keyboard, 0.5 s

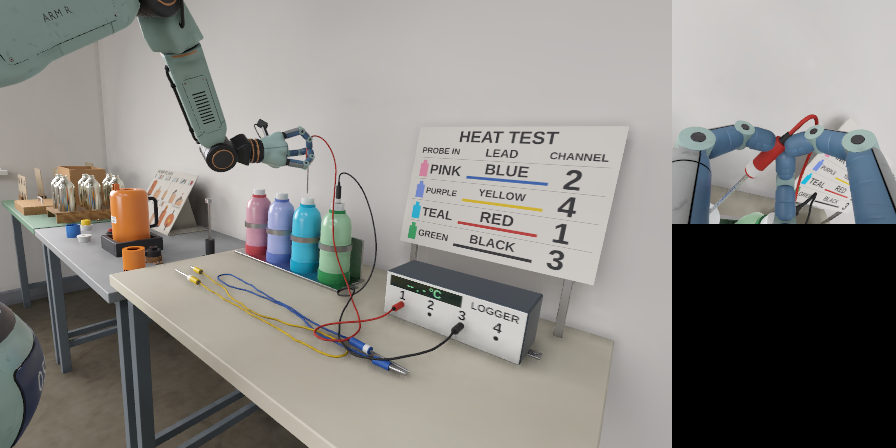R -66 -2 971, 83 -7 56, 53 -21 -82, 8, tips 0 -17 132, 8 5 130, -7 6 131. Base. Camera 345, 1 20 98, 100 -6 0

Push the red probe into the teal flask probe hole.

> d1 f17 s1 l1 x8
